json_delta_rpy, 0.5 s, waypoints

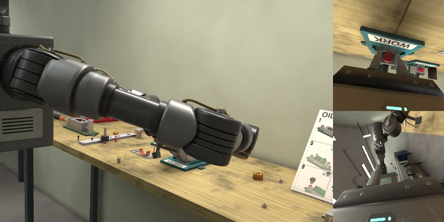R 535 -202 1089, -17 99 0, 0 0 -100, 40. L 746 29 903, 71 8 -70, -11 99 0, 36. Base. Camera -214 -1024 1343, 63 76 -18, 77 -63 6

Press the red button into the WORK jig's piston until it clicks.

{"right": {"position": {"x": -0.3, "y": 0.0, "z": 0.2}, "rotation": {"roll": 0.0, "pitch": 0.0, "yaw": 0.1}}, "left": {"position": {"x": -11.7, "y": -0.5, "z": 5.1}}}
